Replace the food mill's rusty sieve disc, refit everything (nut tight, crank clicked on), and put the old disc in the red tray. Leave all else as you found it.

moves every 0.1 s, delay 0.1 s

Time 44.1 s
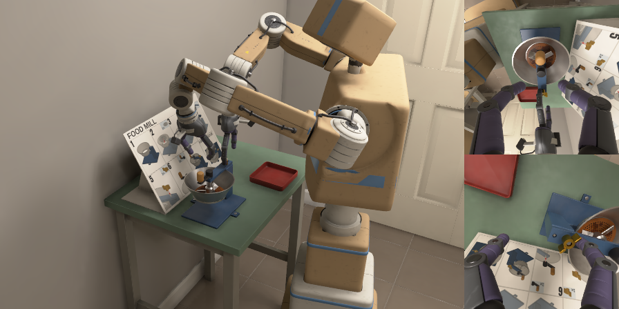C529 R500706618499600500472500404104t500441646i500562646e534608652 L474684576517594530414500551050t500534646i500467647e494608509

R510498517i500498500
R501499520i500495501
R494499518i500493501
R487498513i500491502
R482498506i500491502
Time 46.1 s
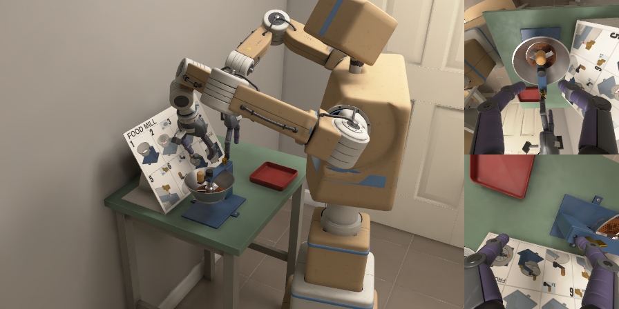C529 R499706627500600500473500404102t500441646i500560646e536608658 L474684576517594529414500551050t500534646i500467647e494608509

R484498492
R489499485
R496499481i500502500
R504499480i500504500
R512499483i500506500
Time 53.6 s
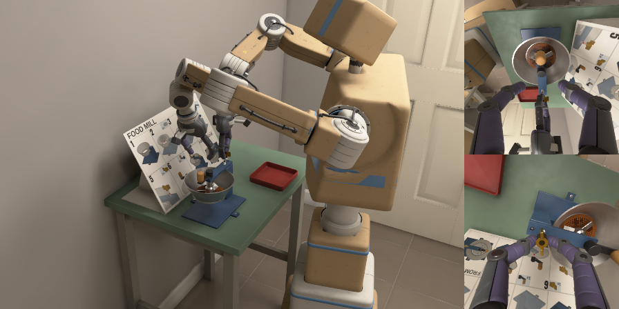C529 R493700610499600500473500404011t500486645i500514646e532607645 L474684576518594530414500551050t500534646i500467647e494608509

R509504543
R510512544 L503502503
R509520540 L505507505
R507532529e502517516 L507513508500501501500
R505542520e496529509 L509518512
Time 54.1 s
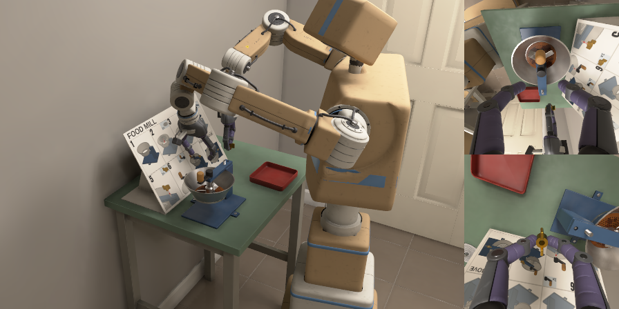C529 R497705630499600500473499404011t500486645i500514646e536609659 L475686577518594529414500551050t500534646i500467647e494609510

R504548513e494541508 L511522514
R503550509e494541504 L512524515
R503548505e494537498 L511524515
R502543502e495537496 L510522513
R501532500e497531496 L507518508
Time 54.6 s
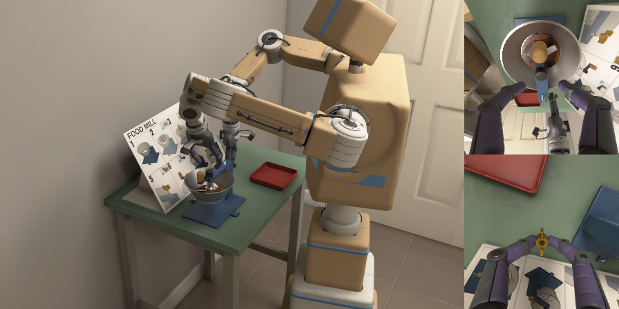C529 R499734637500600500473500404011t500486645i500514646e534632662 L480700586517594529414500552050t500534646i500467647e494619518

R501522499 L505516505
R501511498 L504514502
R501505498 L503513501
L502512500
R501500499 L502510500
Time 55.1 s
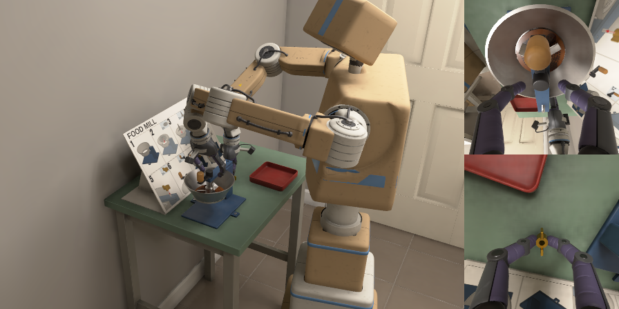C529 R499743637500600500473500404011t500486645i500514646e534637661 L482708589517594529414500551050t500534646i500467647e494623521

L502508500
L501504499
L501501499
hold
hold
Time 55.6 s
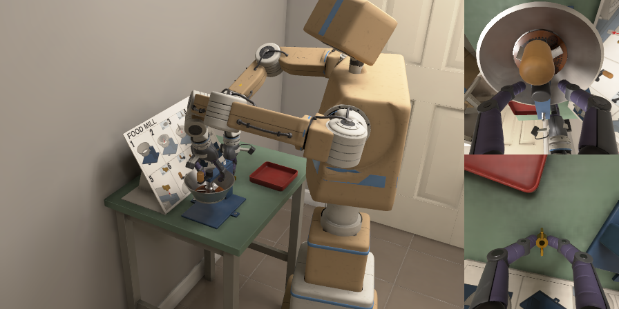C529 R499743637500600500473500404011t500486645i500514646e534637661 L482712590517594529414500551050t500534646i500467647e495626522

hold
Rt500507497i500488496 Lt500495500i500505500
Rt500499500i500499500
Rt500498500i500502500 Lt500495500i500505500
Rt500496500i500504500 Lt500495500i500505500
Rt500490500i500511500 Lt500495500i500505500
Rt500488500i500512500 Lt500495500i500505500
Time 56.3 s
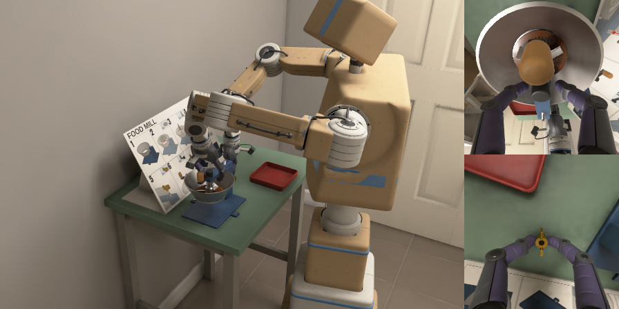C529 R499743637499600500473500404015t500484645i500516646e534637661 L482712590517594529414500551037t500527646i500474647e495626522

Rt500488501i500513501 Lt500495500i500505500
Rt500491501i500510501 Lt500495500i500505500
Rt500494501i500508501 Lt500495500i500505500
Rt500502500i500496500 Lt500499500i500501500
Rt500512498i500482496 Lt500492497i500513495
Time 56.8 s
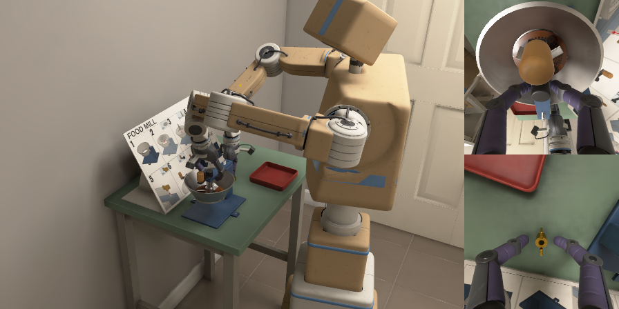C529 R499743637499600500473500404038t500472645i500527646e534637661 L482712590517594529414500551025t500521646i500479647e495626522

Rt500521494i500470490 Lt500483493i500526489
Rt500522492i500470487 Lt500477489i500534482
Rt500491503i500513504 Li500533484
Rt500489503i500517505 Lt500477490
Rt500487504i500519505 Li500533484
